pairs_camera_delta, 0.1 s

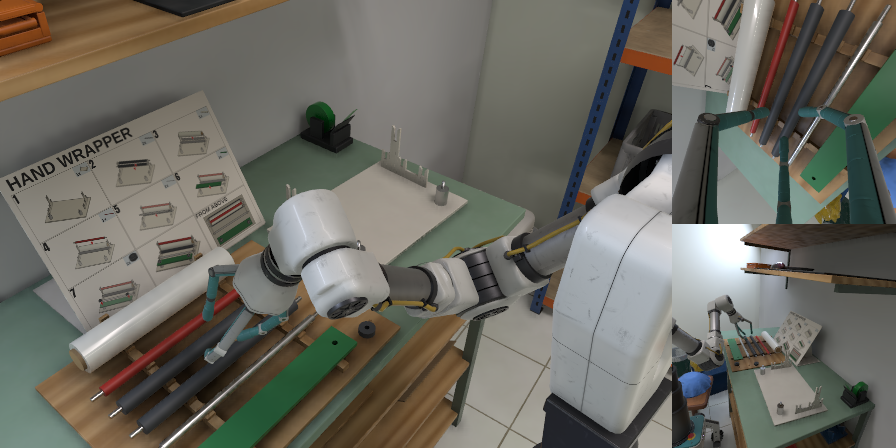R -170 162 866, -50 54 68, 57 79 -21, 52, tips 0 -32 200, 28 16 200, -28 16 200. Base. Camera 1616, 1 -79 -62

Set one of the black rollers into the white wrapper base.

position x=+9 y=+22 z=+3 rotation rx=+3.0 ry=+4.2 rz=-9.4 grip=+1 thumb thumb_x=+0 thumb_y=+0 thumb_z=+0 index index_x=+0 index_y=+0 index_z=+0 middle middle_x=+0 middle_y=+0 middle_z=+0
